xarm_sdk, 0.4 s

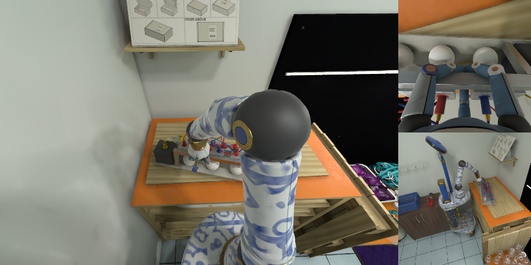R 453 121 978, 24 -5 -97, 66 74 13, 0, tips 0 -7 133, 5 1 133, -5 2 134. Base. Head -3 46. Camera 20 148 1597, 70 -4 -72, -5 -100 0
arm.set_servo_cartesian([453.0, 121.2, 978.5, 172.6, 12.4, 136.4])
arm.set_gripper_position(0)
arm.move_thumb(0.0, -7.2, 132.7)
arm.move_index(4.7, 1.2, 133.2)
arm.move_middle(-5.3, 1.8, 133.6)
base.move(0.0, 0.0, 0.0)
head.move(-3.0, 45.8)

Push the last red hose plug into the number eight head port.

arm.set_servo_cartesian([461.7, 114.3, 988.2, 172.9, 12.3, 137.8])
arm.set_gripper_position(209)
arm.move_thumb(0.0, 18.2, 107.2)
arm.move_index(-26.0, -14.7, 90.3)
arm.move_middle(24.8, -14.9, 90.8)
base.move(-0.1, 0.0, 0.0)
head.move(-3.0, 45.9)
